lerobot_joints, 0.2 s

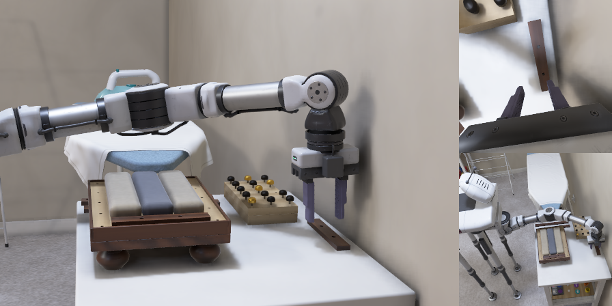R joints -8 98 85 52 88 97 45, 886 -214 59, 5 0 -100, 100 0 5, 46. Torso joints 489. Base. Camera 463 -1185 384, 24 95 -20, 97 -24 2
{"j1.pos": -7.6, "j2.pos": 98.4, "j3.pos": 85.4, "j4.pos": 51.9, "j5.pos": 88.2, "j6.pos": 96.6, "j7.pos": 45.1, "grip.pos": 42, "t1.pos": 488.7, "forward.pos": 0.0, "left.pos": 0.0, "turn_left.pos": 0.0}

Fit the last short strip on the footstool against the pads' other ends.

{"j1.pos": -7.7, "j2.pos": 98.4, "j3.pos": 85.4, "j4.pos": 52.1, "j5.pos": 88.3, "j6.pos": 96.5, "j7.pos": 45.0, "grip.pos": 69, "t1.pos": 488.7, "forward.pos": 0.0, "left.pos": 0.0, "turn_left.pos": 0.0}
